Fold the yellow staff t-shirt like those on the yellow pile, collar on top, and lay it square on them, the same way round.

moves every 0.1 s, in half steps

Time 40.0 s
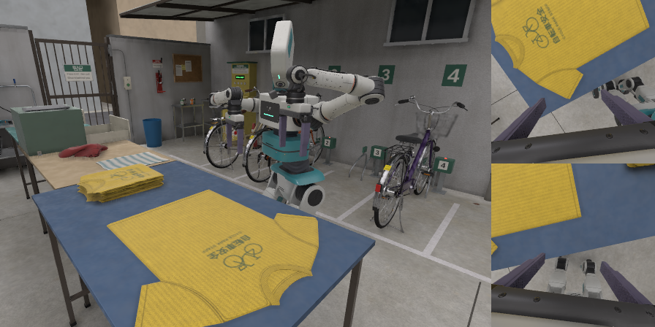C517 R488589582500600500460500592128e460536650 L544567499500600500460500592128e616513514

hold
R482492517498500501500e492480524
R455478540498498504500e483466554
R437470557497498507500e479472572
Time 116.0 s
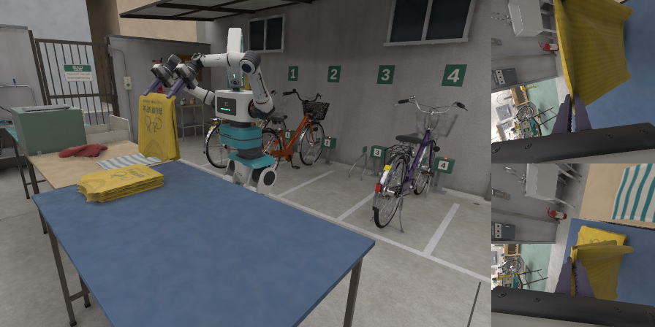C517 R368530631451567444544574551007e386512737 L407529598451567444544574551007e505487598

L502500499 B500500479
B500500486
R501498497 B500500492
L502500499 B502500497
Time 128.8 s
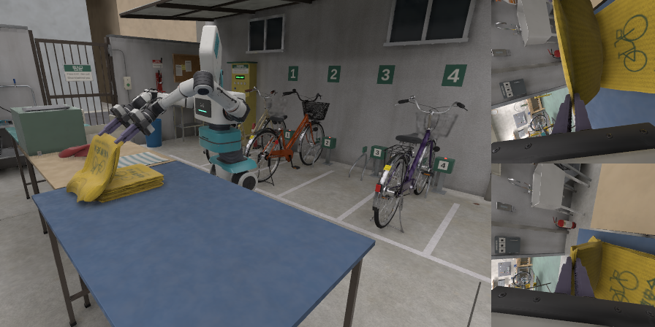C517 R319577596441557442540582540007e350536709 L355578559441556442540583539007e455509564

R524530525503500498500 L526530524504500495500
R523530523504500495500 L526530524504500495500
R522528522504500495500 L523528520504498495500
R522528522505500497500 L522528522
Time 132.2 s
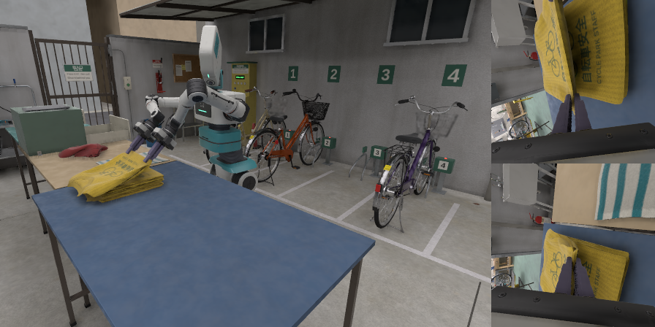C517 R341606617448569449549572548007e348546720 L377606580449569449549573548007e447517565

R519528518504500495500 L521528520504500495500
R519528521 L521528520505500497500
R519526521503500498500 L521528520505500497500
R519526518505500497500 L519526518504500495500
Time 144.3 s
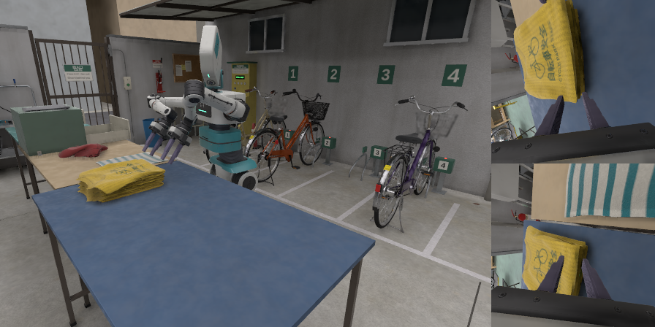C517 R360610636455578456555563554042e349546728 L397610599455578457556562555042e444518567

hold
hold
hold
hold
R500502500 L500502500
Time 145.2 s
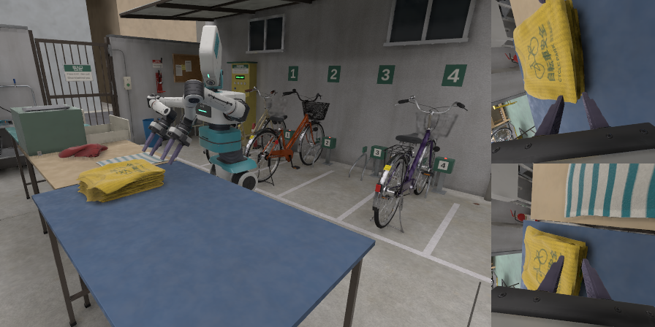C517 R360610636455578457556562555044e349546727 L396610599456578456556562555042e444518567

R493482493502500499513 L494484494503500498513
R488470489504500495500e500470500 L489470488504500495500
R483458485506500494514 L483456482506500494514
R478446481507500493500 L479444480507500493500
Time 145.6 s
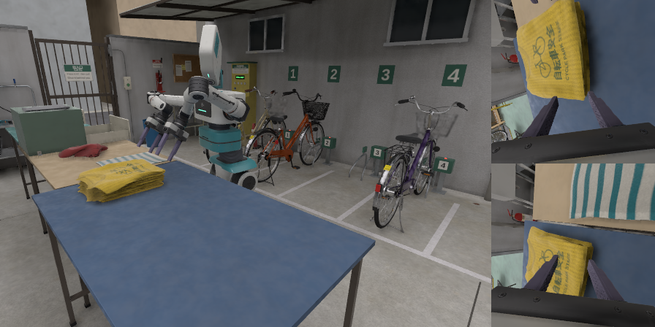C517 R357603633458581459558559557069e349541727 L394602596459582459558558557069e450514564

R476438478509500492516 L477436477507500493516
R473430475509500492500 L473430475509500492500
R471426474511500491516 L472426473511500491515e544476490
R471424474509500489500 L473426470511500491500e535478495
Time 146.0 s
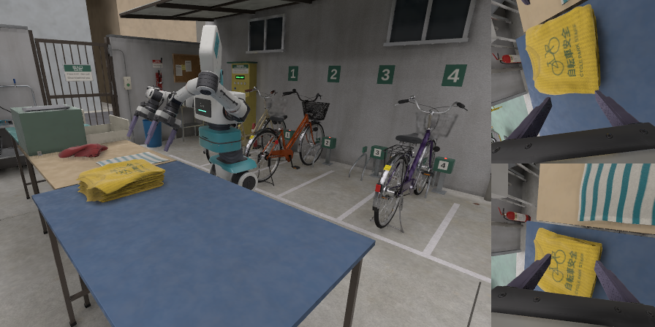C517 R351587628465587465562550561101e350532723 L388587590465587466562549561101e460509560

R472424476508500490513 L471426471509502492514
R472428476509500492500 L473428475507502493500
R473434477509500492510 L476434475506500491509
R475442481507502493500 L480442477506500491500
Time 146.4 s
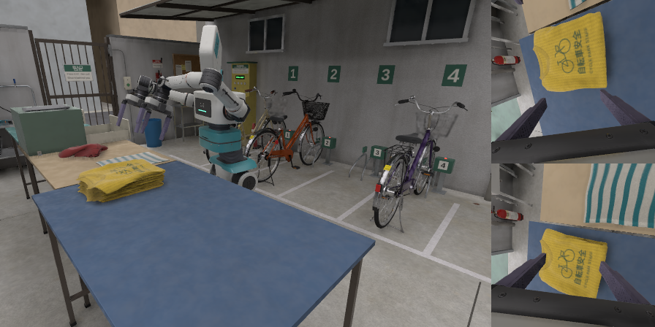C517 R345571623471591471565540564124e351525716 L382571585471591472566541564124e463506560

R480452485507502496504 L482452483506500494504
R486466490503500498500 L487466487503500498500
R493480493502500499500 L492478491502500499500
R495490496 L495490496
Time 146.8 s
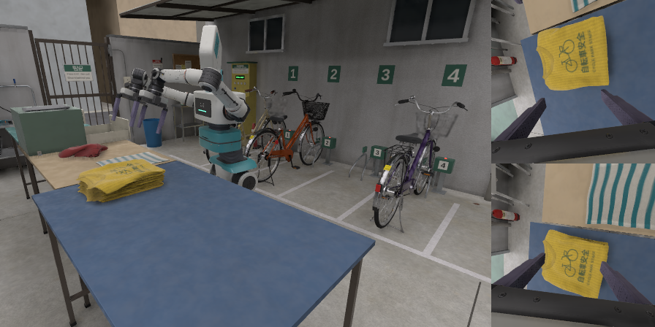C517 R342565620473593474566537565128e353522710 L380564582473593474567537565128e463506561

R499496498500500500500
hold
hold
hold
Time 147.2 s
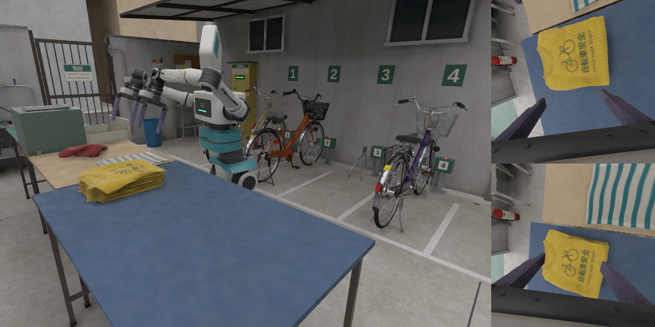C517 R342564620474593474566537565128e353521710 L380565582473593474567537565128e462506561

hold
hold
hold
hold
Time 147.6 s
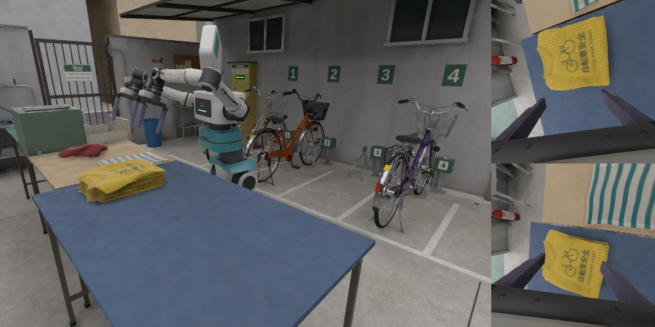C517 R342564620473593474566537565128e353521710 L380565582473593474567538565128e462505561

done
